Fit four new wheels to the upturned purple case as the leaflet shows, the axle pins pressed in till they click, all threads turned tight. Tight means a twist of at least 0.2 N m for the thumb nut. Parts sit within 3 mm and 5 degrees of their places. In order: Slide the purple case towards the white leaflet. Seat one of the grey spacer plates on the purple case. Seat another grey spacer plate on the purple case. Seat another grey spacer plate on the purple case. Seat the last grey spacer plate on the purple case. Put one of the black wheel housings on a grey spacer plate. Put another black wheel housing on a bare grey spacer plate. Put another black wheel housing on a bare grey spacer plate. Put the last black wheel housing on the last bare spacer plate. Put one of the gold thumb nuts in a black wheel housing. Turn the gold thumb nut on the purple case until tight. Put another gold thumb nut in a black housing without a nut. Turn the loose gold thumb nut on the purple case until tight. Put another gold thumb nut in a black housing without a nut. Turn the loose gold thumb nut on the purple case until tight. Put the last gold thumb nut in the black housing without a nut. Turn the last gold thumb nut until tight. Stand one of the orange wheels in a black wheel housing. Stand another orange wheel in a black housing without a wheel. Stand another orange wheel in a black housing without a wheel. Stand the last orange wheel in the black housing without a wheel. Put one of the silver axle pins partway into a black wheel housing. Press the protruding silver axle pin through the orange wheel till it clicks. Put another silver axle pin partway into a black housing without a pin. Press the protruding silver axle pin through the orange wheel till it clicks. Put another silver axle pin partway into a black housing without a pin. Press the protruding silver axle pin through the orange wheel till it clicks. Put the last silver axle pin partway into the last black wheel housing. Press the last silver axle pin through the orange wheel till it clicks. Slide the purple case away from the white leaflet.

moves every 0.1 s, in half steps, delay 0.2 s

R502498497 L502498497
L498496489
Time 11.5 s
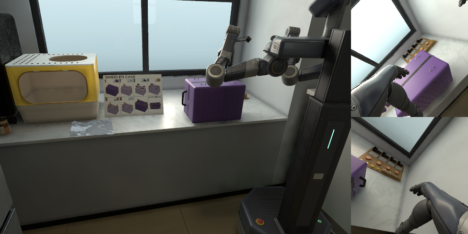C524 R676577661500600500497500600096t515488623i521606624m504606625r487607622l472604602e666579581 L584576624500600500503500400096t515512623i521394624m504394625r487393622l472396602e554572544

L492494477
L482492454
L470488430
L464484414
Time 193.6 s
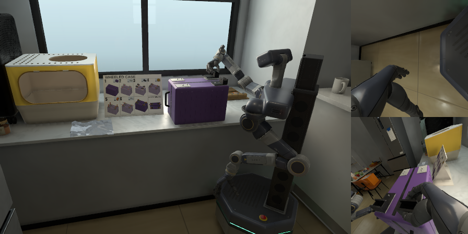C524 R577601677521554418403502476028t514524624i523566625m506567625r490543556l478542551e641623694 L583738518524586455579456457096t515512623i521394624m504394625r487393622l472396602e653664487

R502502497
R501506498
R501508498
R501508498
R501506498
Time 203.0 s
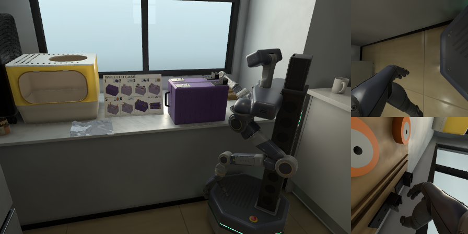C524 R577658795490550586401507485054t515512625i523581626m506581625r490540566l479539559e640648691 L568738515524586455578456457096t515512623i521394624m504394625r487393622l472396602e638664484

R499496497
R499494497
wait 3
R499506502
R500514504
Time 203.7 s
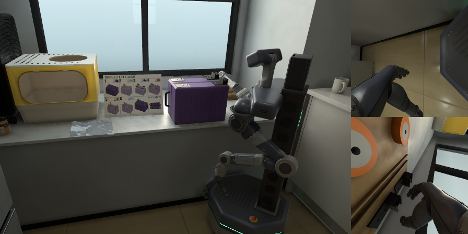C524 R576657795490550586401507485054t515512625i523581626m506581625r490540566l479539559e640647691 L568738515524586455578456457096t515512623i521394624m504394625r487393622l472396602e638664484

R498522508
R498528511
R498526511
R499522506
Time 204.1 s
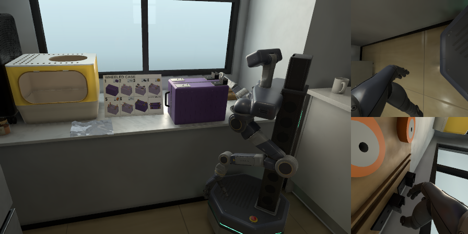C524 R576662797490550586401507485054t515512625i523581626m506581625r490540566l479539559e638647691 L568738515524586455578456457096t515512623i521394624m504394625r487393622l472396602e638664484

R500514504502500501500
R501510503
R500504500
hold
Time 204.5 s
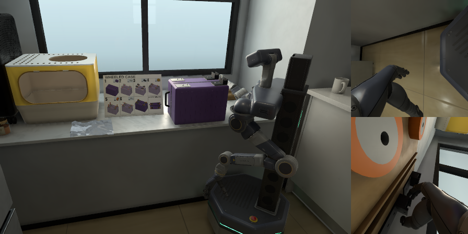C524 R576667799490550586401507485054t515512625i523581626m506581625r490540566l479539559e636647691 L568738515524586455578456457096t515512623i521394624m504394625r487393622l472396602e638664484

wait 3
R501498498t500505500i500495500m500495500
hold
Ri500495500m500495500
R501496498t500504500i500494500m500495500
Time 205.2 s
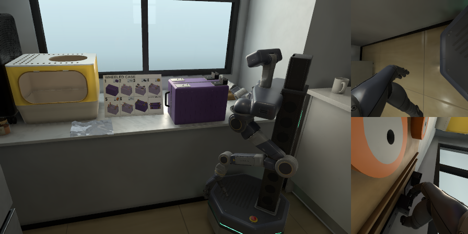C524 R576667799490550586401507485047t515516625i523578626m506578625r490540566l479539559e636647691 L568738515524586455578456457096t515512623i521394624m504394625r487393622l472396602e638664484

Rt500504500i500494500m500495500
Rt500504500i500494500m500495500
Rt500505500i500494500m500495500
Rt500505500i500494500m500495500
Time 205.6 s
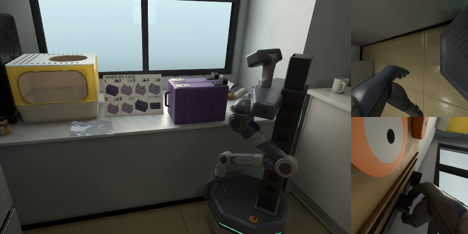C524 R576667799490549586401507485036t515520625i523571626m506572625r490540566l479539559e636647691 L568738515524586455578456457096t515512623i521394624m504394625r487393622l472396602e638664484

Rt500502500i500498500m500495500
Rt500506499i500496499m500498499
Rt501517495i499491497m500494497r500500498l500500498
Rt502528492i499486496m499490496r500500497
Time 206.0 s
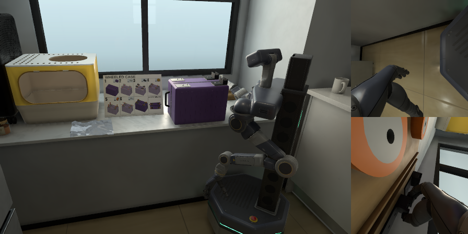C524 R576667799490549586401507485032t515521625i524568626m506568626r490540566l479539559e636647691 L568738515524586455578456457096t515512623i521394624m504394625r487393622l472396602e638664484

Rt503530490i498485495m499488495r500500497l501500497
R501496498t502525493i498486496m499489496r500500497
R501492498t502519495i498488497m500492497r500500497l501500498
R501486498r500500497l500500498
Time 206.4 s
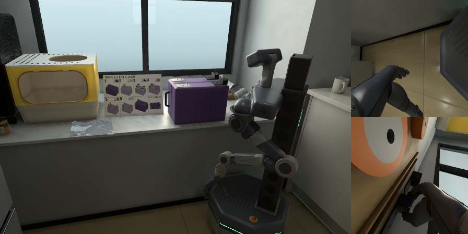C524 R576667799490550586401507485028t515524624i524568626m506567625r490540562l479539556e636647691 L568738515524586455578456457096t515512623i521394624m504394625r487393622l472396602e638664484

R501476498r500500497l500500498
R501468498l500500498
R499464497r500501497l500501498
R499466497
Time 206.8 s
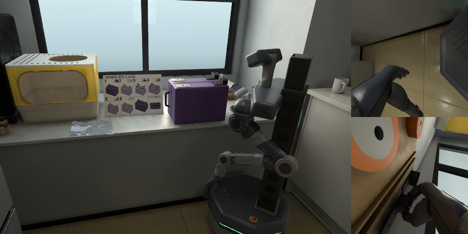C524 R576663799490549586401506485029t515524624i524568626m506567625r490540559l479539554e636645691 L568738515524586455578456457096t515512623i521394624m504394625r487393622l472396602e638664484

R501476498
R501488498t502522494i499487496m500491497r500501499l500501499
Rt502525492i498485495m500489496
Rt502528491i498484495m499488496l500501499
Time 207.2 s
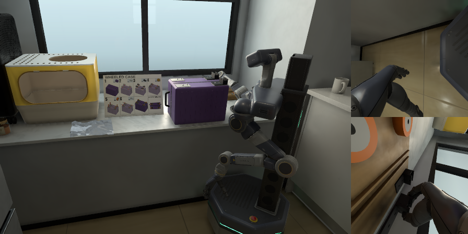C524 R576658799490550586401507485028t515524624i524567626m507567625r490541557l478541552e636643692 L568738515524586455578456457096t515512623i521394624m504394625r487393622l472396602e638664484

Rr499501499
R502496497 L501498498
R502490497m500488495e504490500 L501494498e500494500
R501482498e503480502 L501486498e500486500
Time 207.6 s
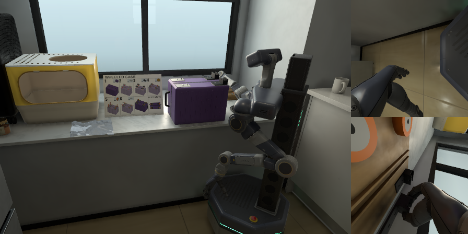C524 R576658799490549586401506485028t515524624i524567626m506567625r490542556l478542551e636643692 L568738515524586455578456457096t515512623i521394624m504394625r487393622l472396602e638664484

R501474498e500474500 L500478500e500478500
R499468497e500470500 L500470500e500472500
R499460497e500464500 L499464497e500466500
R502454497e500460500 L499458497e500462500
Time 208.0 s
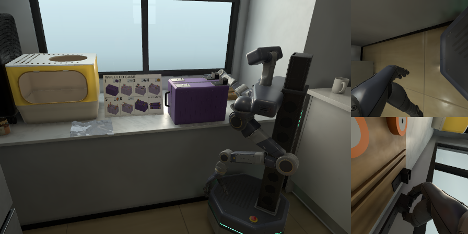C524 R576653799490549586401506485028t515524624i524567626m507567625r490542556l478542551e636638692 L568733516524586455578456457096t515512623i521394624m504394625r487393622l472396602e638659484

R502446497e499454502 L501452498e500456500
R501448498e497452501 L501450498e500456500
R501452498e497454501 L501454498e500458500
R499456497e500458500 L500458500e498460499
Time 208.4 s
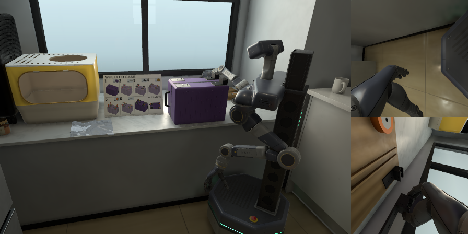C524 R576643799490549586401507485028t515524624i524567626m507567625r490542556l478542551e636628692 L568723515524586455578456457096t515512623i521394624m504394625r487393622l472396602e638650484

R499456497e500458500 L500460500e498460499
R502456497e500458500 L501460498e500460500
R502454497e500458500 L501460498e500460500
R501456498e498458499 L501460498e500460500
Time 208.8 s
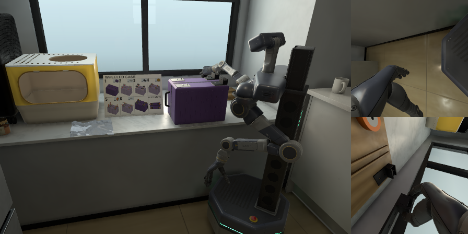C524 R576633799490550586401507485028t515524624i524567626m507567625r490542556l478542551e636619692 L568713515524586455578456457096t515512623i521394624m504394625r487393622l472396602e638641484

R501456498e497458501 L501460498e500460500
R499458497e498460499 L501460498e500462500
R500458496e500460500 L499462497e500462500
R500454496e500458500 L499458497e500460500
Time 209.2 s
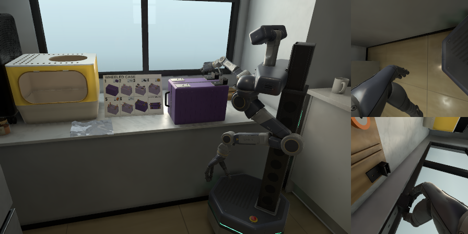C524 R576624799490550586401507485028t515524624i524567626m507567625r490542556l478542551e636610692 L568704515524586455578456457096t515512623i521394624m504394625r487393622l472396602e638632484

R501456498e498458499 L501458498e500460500
R501458498e497460501 L501460498e500462500
R499458497e500460500 L501462498e500464500
R500460496e500462500 L500466500e497464501
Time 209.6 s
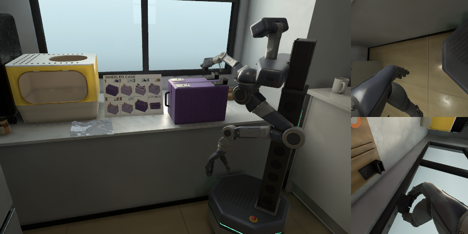C524 R576616799490550586401507485028t515524624i524567626m507567625r490542556l478542551e636601692 L568696515524586455578456457096t515512623i521394624m504394625r487393622l472396602e638623484

R502458497e498460499 L501462498e497462501
R502458497e498460499 L499460497e500460500
R501456498e500458500 L499458497e500460500
R499458497e500458500 L501462498e500462500
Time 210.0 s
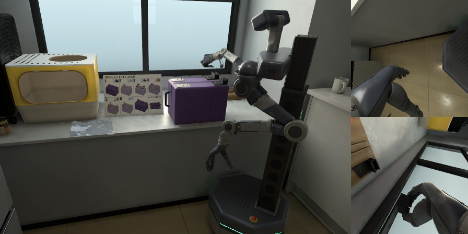C524 R576607799490549586401507485028t515524624i524567626m507567625r490542556l478542551e636593692 L568688515524586455578456457096t515512623i521394624m504394625r487393622l472396602e638614484

R502458497e498460499 L501464498e500462500
R502454497e498458499 L501458498e500460500
R500454496e500456500 L501456498e500460500
R499456497e500458500 L501460498e500460500
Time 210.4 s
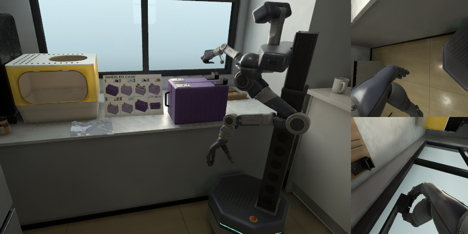C524 R576598799490550586401507485028t515524624i524567626m507567625r490542556l478542551e636584692 L568679515524586455578456457096t515512623i521394624m504394625r487393622l472396602e638605484

R501460498e498460499 L501462498e500462500
R502458497e498460499 L499462497e500462500
R500458496e498460499 L499460497e498460499
R500454496e498456499 L501458498e498458499
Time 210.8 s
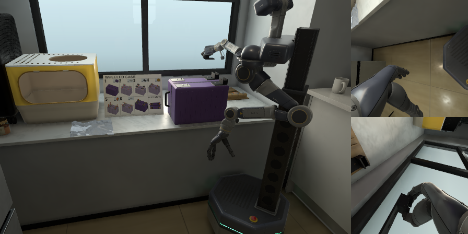C524 R576590799490550586401507485028t515524624i524567626m507567625r490542556l478542551e636575692 L568670515524586455578456457096t515512623i521394624m504394625r487393622l472396602e638597484

R500452496e498454499 L501456498e500458500
R501454498e500456500 L501460498e499458502
R501462498e500460500 L501466498e499462502
R500470496e498466499 L501472498e499466502
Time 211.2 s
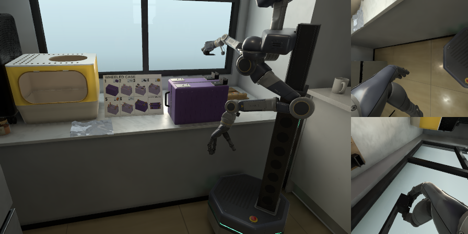C524 R576579799490549586401506485028t515524624i524567626m507567625r490542556l478542551e636566692 L568660515524586455578456457096t515512623i521394624m504394625r487393622l472396602e638587484

R500478496e498476499 L499480497e499476502
R502484497 L499488497e500488500
hold
hold
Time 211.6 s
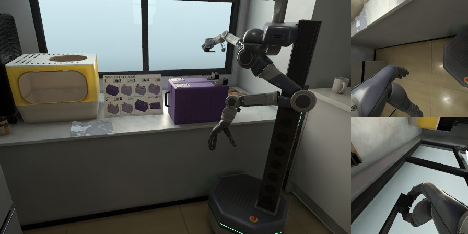C524 R576576799490550586401506485028t515524624i524567626m507567625r490542556l478542551e636561692 L568656515524586455578456457096t515512623i521394624m504394625r487393622l472396602e638582484

hold
R500494496
R498480492
R493464484
R484442468
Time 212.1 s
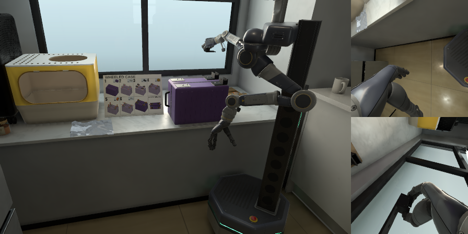C524 R576576799490550586401507485028t515524624i524567626m507567625r490542556l478542551e637561692 L568656515524586455578456457096t515512623i521394624m504394625r487393622l472396602e638582484

R477428449
R467428430
R459436416
R454448405
